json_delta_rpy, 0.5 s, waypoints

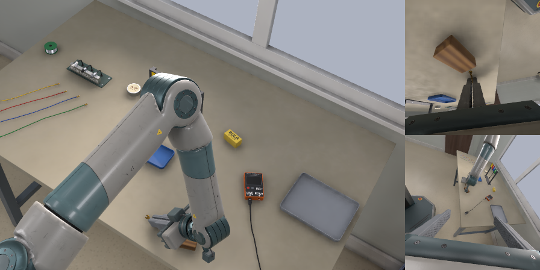R 616 6 336, -16 73 -66, 87 42 26, 128. L 370 483 17, -38 59 -71, -84 -54 0, 4. Camera 229 -194 1257, 22 59 -78, 96 -28 6

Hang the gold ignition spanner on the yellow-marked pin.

{"right": {"position": {"x": 0.4, "y": 0.5, "z": -0.2}}, "left": {"position": {"x": -0.3, "y": 1.1, "z": 12.9}, "rotation": {"roll": -0.1, "pitch": -0.1, "yaw": 0.0}, "grip": 0.00}}
